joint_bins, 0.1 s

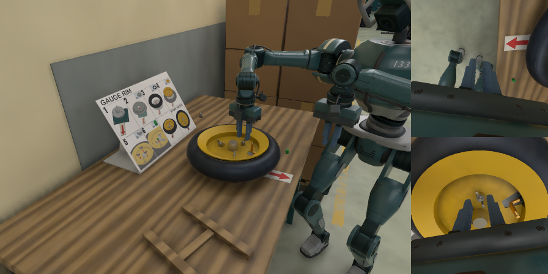R joints 94 47 -96 91 -87 86 33, 509 -249 108, 1 0 -100, -18 98 0, 27. L joints 92 21 -79 96 -86 101 -97, 441 42 184, 0 -1 -100, 15 -99 1, 14. Torso joints 342. Base. Camera 1141 376 584, -52 -71 -48, -80 60 -2

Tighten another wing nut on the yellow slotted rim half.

128 128 128 128 128 128 127 63 128 128 128 128 128 128 128 32 128 128 128 128
